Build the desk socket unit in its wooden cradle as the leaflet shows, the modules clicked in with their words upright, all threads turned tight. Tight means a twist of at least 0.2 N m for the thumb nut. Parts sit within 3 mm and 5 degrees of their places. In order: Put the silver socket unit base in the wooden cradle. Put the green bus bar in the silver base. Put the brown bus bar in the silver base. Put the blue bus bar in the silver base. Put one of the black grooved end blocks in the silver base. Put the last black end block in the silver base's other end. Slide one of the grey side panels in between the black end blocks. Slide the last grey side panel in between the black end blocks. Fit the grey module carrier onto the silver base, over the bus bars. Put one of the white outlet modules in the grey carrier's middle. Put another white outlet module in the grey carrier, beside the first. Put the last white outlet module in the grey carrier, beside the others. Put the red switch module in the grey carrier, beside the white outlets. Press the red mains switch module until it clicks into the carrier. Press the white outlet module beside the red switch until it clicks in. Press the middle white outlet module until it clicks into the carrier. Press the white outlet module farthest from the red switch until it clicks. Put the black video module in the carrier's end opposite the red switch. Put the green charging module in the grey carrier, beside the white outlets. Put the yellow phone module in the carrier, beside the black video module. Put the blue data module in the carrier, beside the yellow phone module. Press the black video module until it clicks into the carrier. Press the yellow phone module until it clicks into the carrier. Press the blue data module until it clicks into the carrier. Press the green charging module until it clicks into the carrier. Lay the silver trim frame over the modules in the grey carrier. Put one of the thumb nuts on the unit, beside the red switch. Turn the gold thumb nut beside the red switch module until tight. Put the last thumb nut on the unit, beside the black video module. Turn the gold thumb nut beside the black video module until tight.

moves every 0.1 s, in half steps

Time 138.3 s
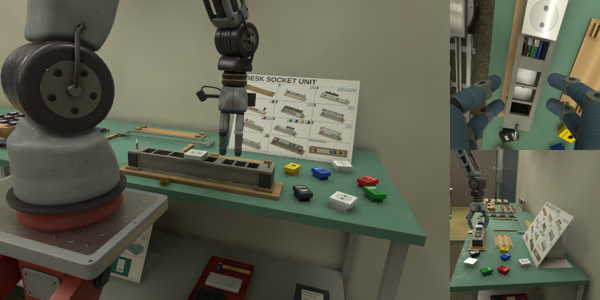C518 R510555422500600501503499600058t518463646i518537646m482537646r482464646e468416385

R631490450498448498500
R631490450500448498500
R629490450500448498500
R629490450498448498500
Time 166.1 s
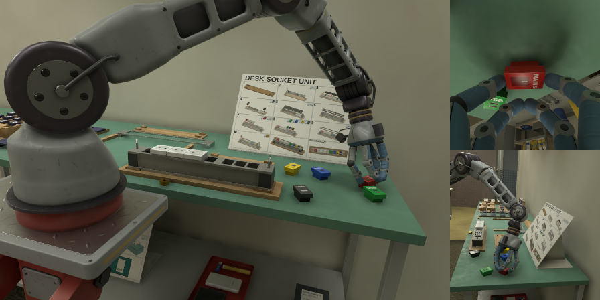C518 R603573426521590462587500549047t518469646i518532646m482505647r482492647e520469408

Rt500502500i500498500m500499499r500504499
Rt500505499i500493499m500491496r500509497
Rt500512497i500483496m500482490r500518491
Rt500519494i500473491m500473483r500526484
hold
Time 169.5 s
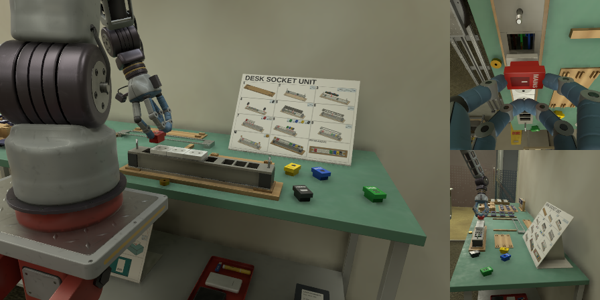C518 R458551440542590487530500595042t518471646i518529646m482504646r482494646e436416396

R456524507
R480520503
R492508502500500500500
hold
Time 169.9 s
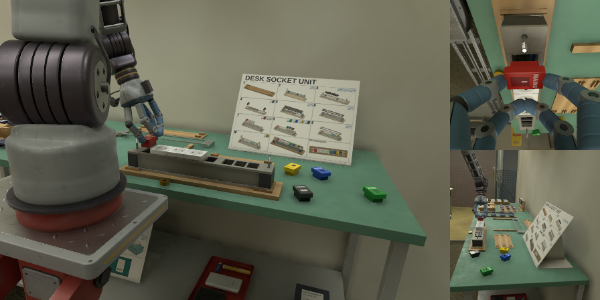C518 R454554440542590486530500595042t518471646i518529646m482504646r482494646e434417400

hold
hold
R500508500
R500518500500500498500
R500522500
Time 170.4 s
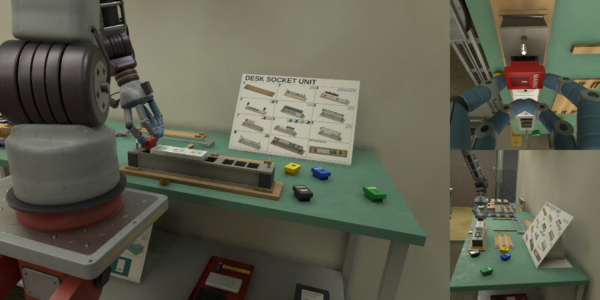C518 R454556441542590486530500595042t518471646i518529646m482504646r482494646e433418402

R500520500
R500518500
R500518500
R500514500
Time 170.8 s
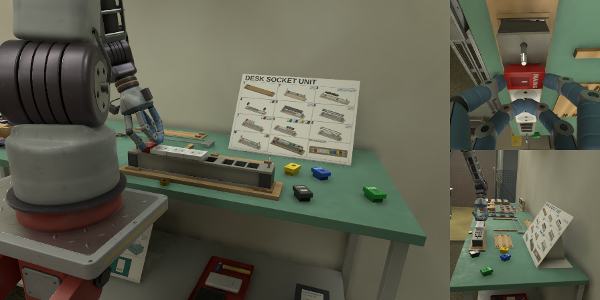C518 R454559441543589486530500595042t518471646i518529646m482504646r482494646e433420406

R500510500
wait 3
Rt500514496i500480494m500479489r500520490
Rt500505499i500493499m500493497r500507497
Rt500499500i500500501m500501500r500499500
Ri500501500
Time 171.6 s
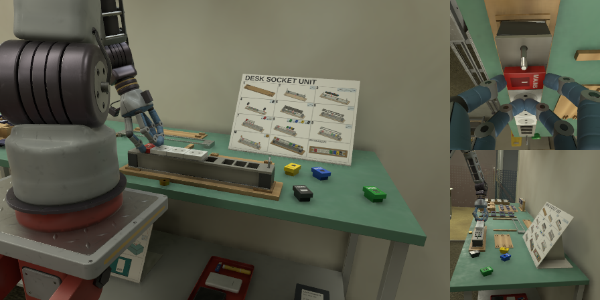C518 R454561441542589486530500595045t518470646i518531647m482505647r482492647e432421407

Rt500499500
Ri500500499m500500499r500500499
Rt500497500i500502500m500502500r500498500
Rt500493500i500507500m500508500r500492500
Rt500489500i500511500m500515500r500485500
Rm500518500r500481500
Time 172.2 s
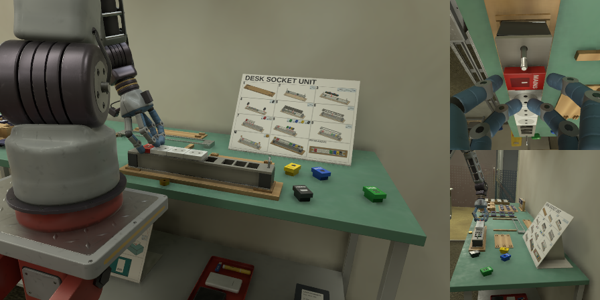C518 R454561441543589486530500595054t518465646i518535646m482510647r482488646e432421407

Rt500495500i500505500m500517500r500482500
Rt500500501i500501500m500515500r500486500
Rt500502500i500498500m500512500
Rt500503500i500497500
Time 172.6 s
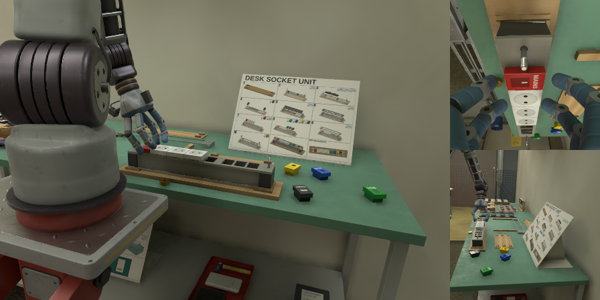C518 R454561441543589486530500595067t518459647i518542646m482531647r482467647e432421407

Rt500503500i500497500r500498500
Rt500503500i500497500
R500498500i500497500
R500492500t500503500i500497500
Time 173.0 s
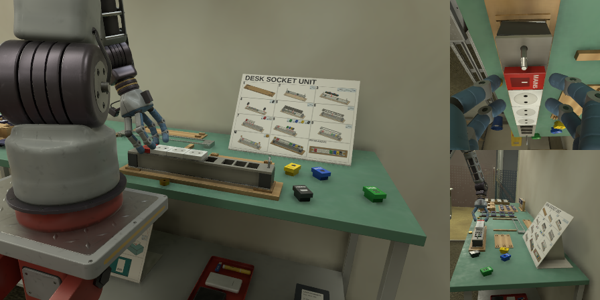C518 R454561441543589486530500595060t518462646i518538646m482535647r482465646e432421407

R500486500i500497500
R500482500
R500484502
R500490500
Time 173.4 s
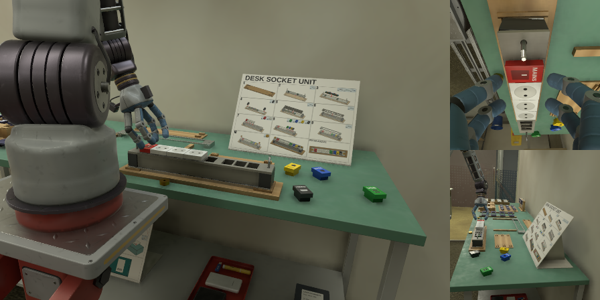C518 R454558441543589486530500595055t518464647i518536646m482535647r482465646e433419404

hold
hold
hold
R500494502500504500500t500503500i500497500m500496500r500503500
R498490502500508502500t500507500i500493500m500493500r500507500
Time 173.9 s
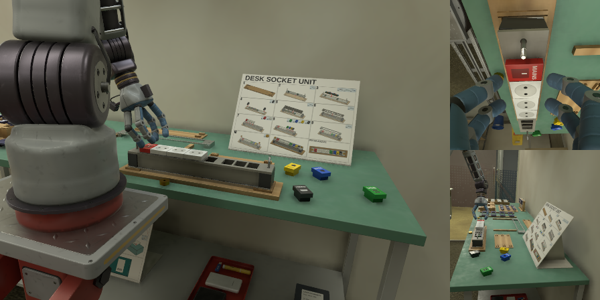C518 R454556441542589486532500595053t518466647i518534646m482534647r482466647e433419403

R500490502502522506500t500510500i500490500m500490500r500510500
R502492502505540512500t500511500i500489500m500489500r500512500
R502494502509556514500t500511500i500488500m500488500r500512500
R502494502511566515500t500511500i500488500m500488500r500512500
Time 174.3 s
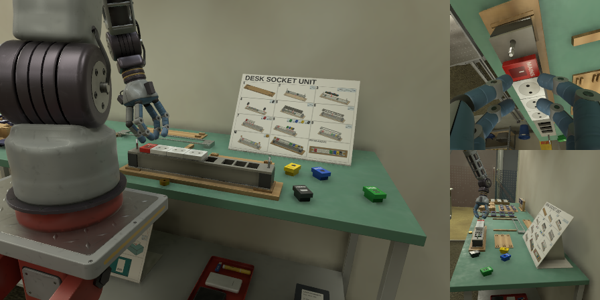C518 R454555441530593479558500581027t518479647i518522646m482521647r482479647e436418402

R500496500513570515500t500511500i500488500m500488500r500512500
R500498500515570515500t500502499i500497499m500496499r500503499
R498498500519570513500t500508497i500489496m500488495r500512495
R500498500519572511500t500502500i500498500m500497500r500502500
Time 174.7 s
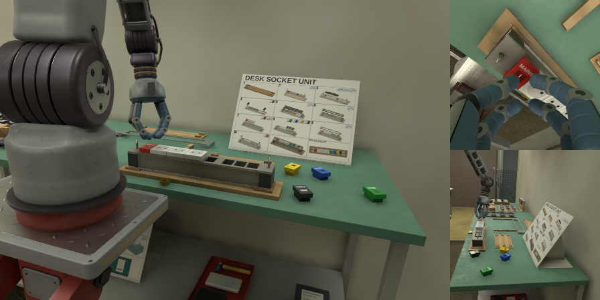C518 R453555441512597479587500549012t518486646i518514645m482512646r482488645e441417400

R498498500520572507500t500503501i500498501r500502501
R498500500520570505500t500498501i500503502m500503502r500497502
R496500498520568501500t500507497i500490496m500490496r500510496
R496502500520566501500t500501500i500500501m500500501r500500501
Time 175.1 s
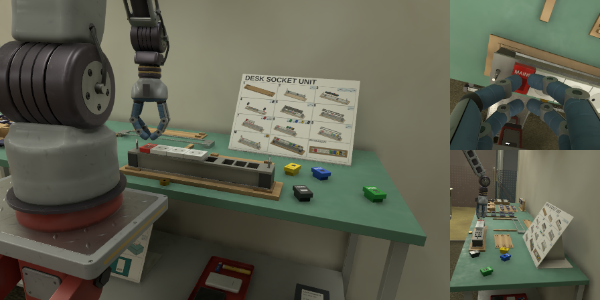C518 R452555441500600492600500495001t518491645i518508645m482507645r482493645e444415394

R496502500516556499500t500502500i500496499m500496499r500504499
R496504498512540497500t500507498i500490496m500488495r500511495
R494510500506522498500t500499501i500502501m500503501r500498501
R494514500504510500500i500504502m500504501
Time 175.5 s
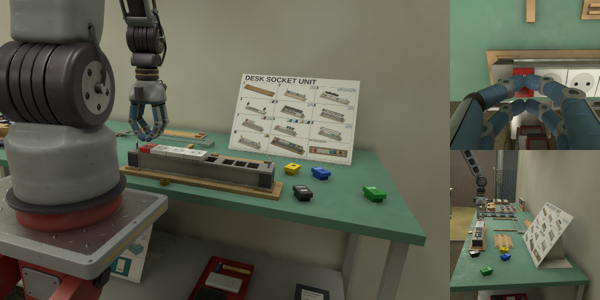C518 R451556441500600499596500471000t518493645i518506644m482506645r482494645e444414391

R496510502
R498504500
hold
Rr500499500
hold
R500504500
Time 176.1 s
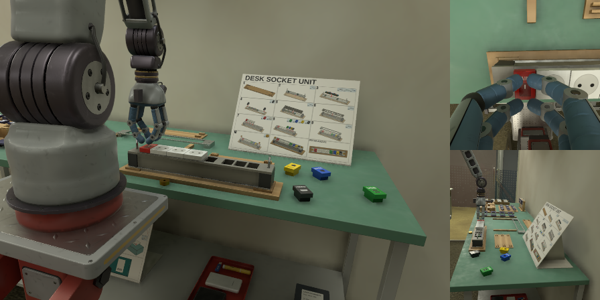C518 R451557442500600500595500470004t518490647i518510647m482510646r482490647e444414392

R500510500
R500518500
R500524500
R500528500
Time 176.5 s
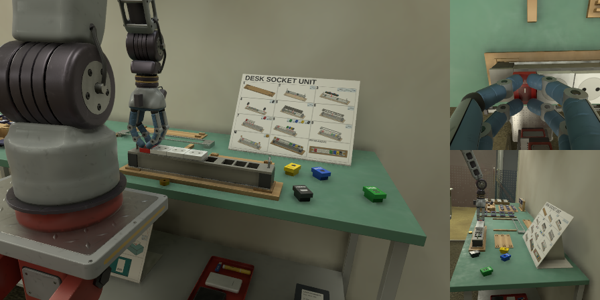C518 R451560442500600500595500470004t518490646i518510646m482510646r482490646e444416396

R500528500
R500530500t500499501
R500532500m500500501
R500526500t500504499i500494498m500494498r500506498
R500514500t500510495i500484493m500485493r500515493
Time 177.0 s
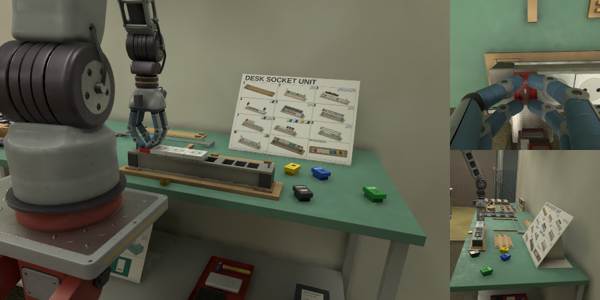C518 R450560442500600500595501470002t518491645i518509645m482509645r482492645e444416396

R500504498t500516492i500476488m500476488r500524488
R502490498r500520490
R512484495i500483490m500482490r500518490
R529484490t501495503i500506503m500505503r500494503
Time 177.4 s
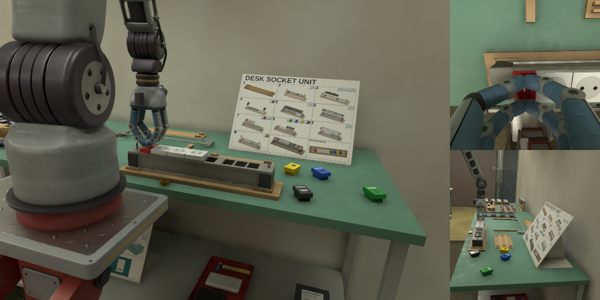C518 R451559442500600500595500470000t518494644i518505644m482505644r482495644e444415394

R543492485
R549500483
R539510488
R520522493r500499500
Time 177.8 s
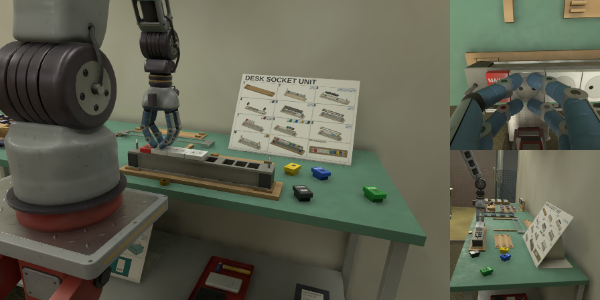C518 R460559439499600500595501470005t519490647i518510646m482510646r482490647e448415393

R504526500
R500528500
R500532500
Rt499499501i500500501r500500501
R500526502t500504499i500494498m500494498r500506498
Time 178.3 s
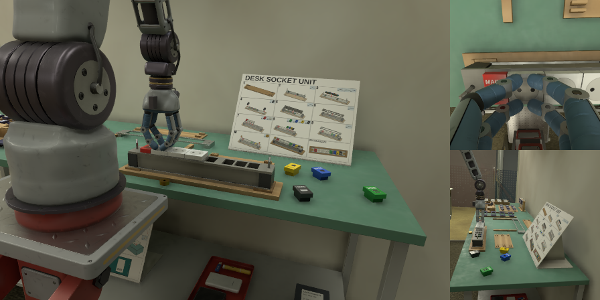C518 R460560438499600501595501470005t519490646i518511646m482510646r482490646e449415394

R500514500t500511495i500484493m500485493r500515493
R500504500t500517492i500476488m500476488r500524488
R502492498m500480489r500520489
R514484495t500496502i500506503m500505503r500495503
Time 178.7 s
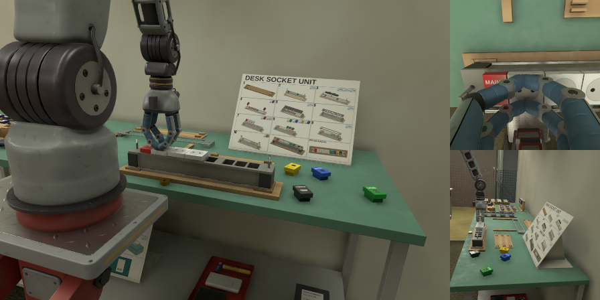C518 R460560438499600500595501470000t519494644i518505644m482505644r482495644e448415394

R535484490
R553492485
R559500483
R545510485
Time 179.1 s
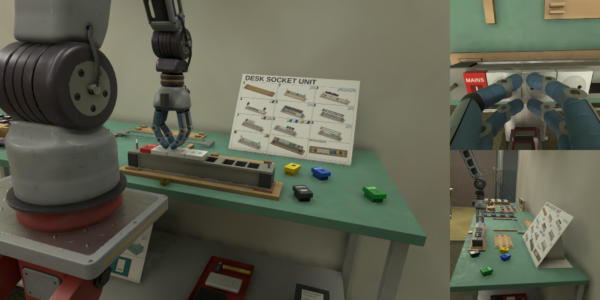C518 R469558436499600500595501470004t519490646i518510646m482510646r482490647e452415391

R524522493
R506526498
R500528500
R500530500
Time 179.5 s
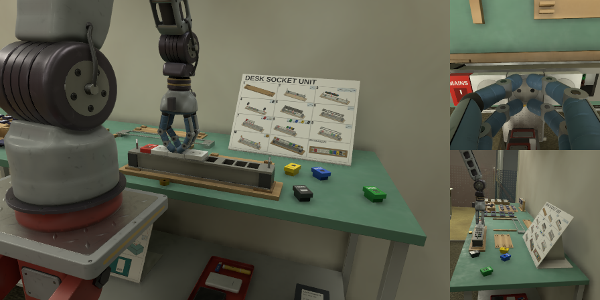C518 R472560435499600500595501470004t518490646i518510646m482510646r482489646e454416393

R500532500i500499500m500499500r500502500
R500526500t500507498i500489496m500489496r500511496
R500514500t500514494i500480491m500480491r500520491
R500502498t500516492i500477488m500477488r500524488
R502490498r500520489
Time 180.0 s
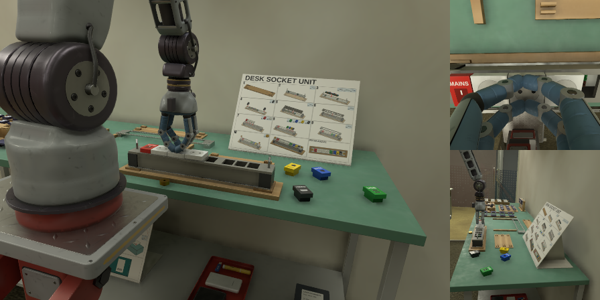C518 R472561435499600500595501470000t518493644i518504643m482505644r482494644e454416393

R512484495t500497502i500507503m500506502r500495502
R533486490
R553494483t500497502m500505502
R559500481
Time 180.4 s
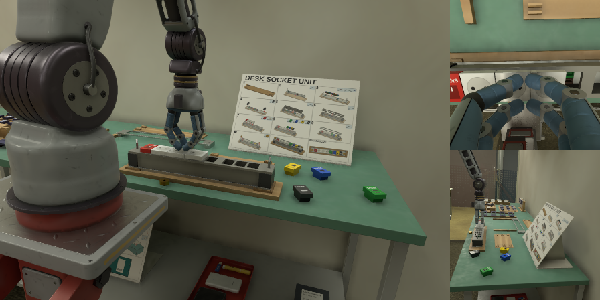C518 R478558433499600500595501470003t518490646i518509646m482510646r482491646e456415390

R547510485m500501501r500499501
R524520493
R506526500
R500526500
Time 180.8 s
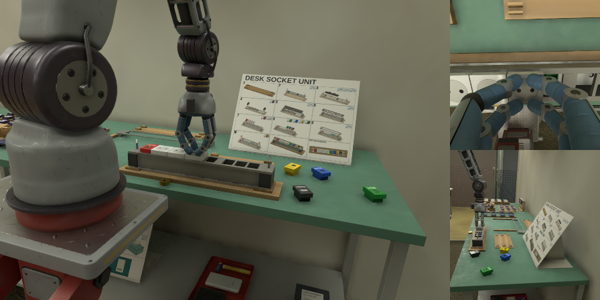C518 R484560431499600500595501470004t518490646i518510646m482510646r482490646e459416391

R498530500
R498532500
R498526500t500504499i500494498m500494498r500507498
R500514500t500511495i500484493m500484493r500516493
R500504500t500517491i500475487m500475487r500524487
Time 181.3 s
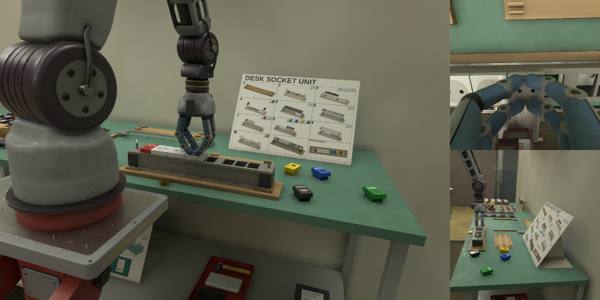C518 R484561431499600500595501470000t518491645i518506644m482506644r482494644e459416392

R502490498t500515493i500481489m500480489r500520489
R500482500t500496502i500506503m500505503r500495503
R500478500
R500486500i500506503
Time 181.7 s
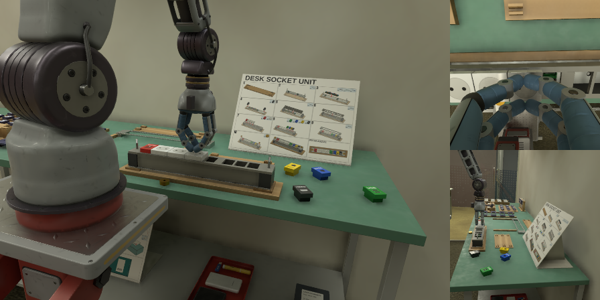C518 R484558431499600500595501470000t518491646i518507645m482508646r482492646e458415389

R500492500
Rr500499500
hold
hold
R506484498498502500500t500496500i500504500m500504500r500496500
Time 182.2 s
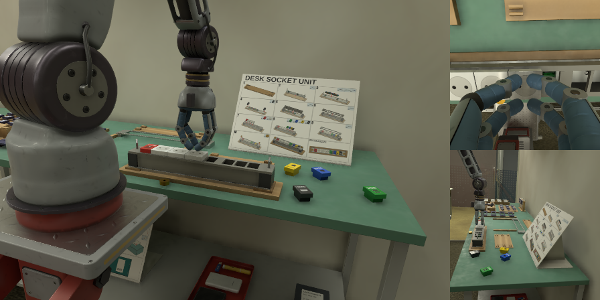C518 R484557431499600500595500470005t518489646i518510647m482510647r482490647e458415388

R516470493498506500500t500493501i500508500m500508500r500492500
R543466485494520502500t500490500i500511500m500511500r500489500
R571476476490536505500t500489500i500512500m500512500r500488500
R600486466486550507500t500489500i500512500m500512500r500488500
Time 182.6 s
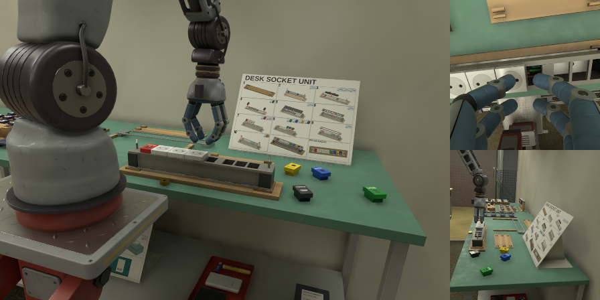C518 R490552429498600497592501461021t518481647i518518647m482518647r482482647e459414385

R616494457484558509500t500489500i500512500m500512500r500488500
R628502455485562511500t500489500i500512500m500512500r500488500
R629502452485562513500t500491500i500510500m500510500r500490500
R629502450487562513500t500494500
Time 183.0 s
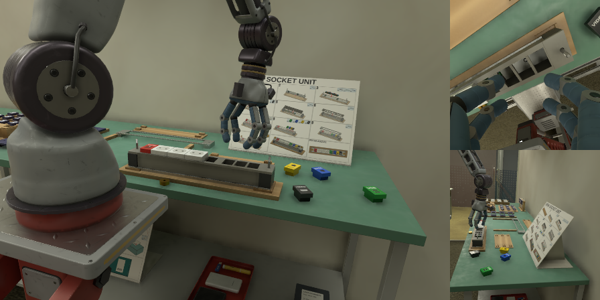C518 R513550421488599490569501428049t518467647i518532647m482532647r482468647e475419387

R629506450489562515500
R623522453491560515500
R612542458493556514500
R580560469495542510500
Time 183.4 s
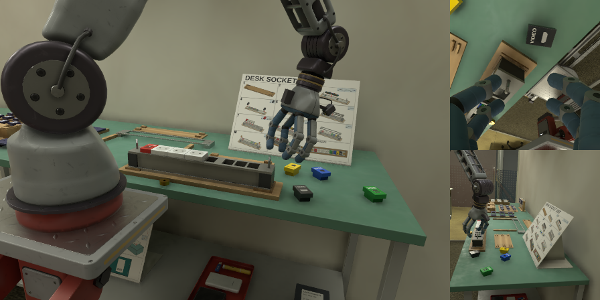C518 R541554410471595492528501404057t518463647i518536647m482536647r482463647e497430386

R551572481498526506500
R522566493
R510548495500504500500
R502524500
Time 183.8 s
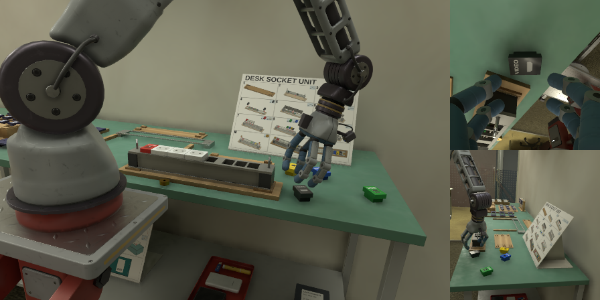C518 R547567408467594495517500401057t518463647i518536647m482536647r482463647e508439387

hold
hold
R498500500
hold
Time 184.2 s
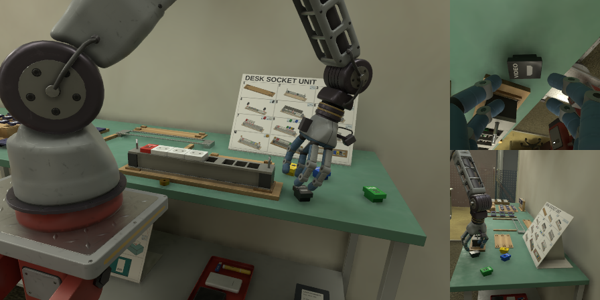C518 R548568408467594495516500401057t518463647i518536647m482536647r482463647e508440387

R500508500
R500520500
R498530500
R498530500
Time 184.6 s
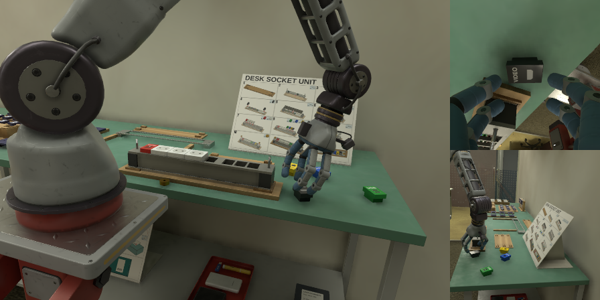C518 R547570408467594495516500401057t518463647i518536647m482536647r482463647e510442388

R500522500
hold
hold
hold
Rt500503500i500497500m500496500r500503500
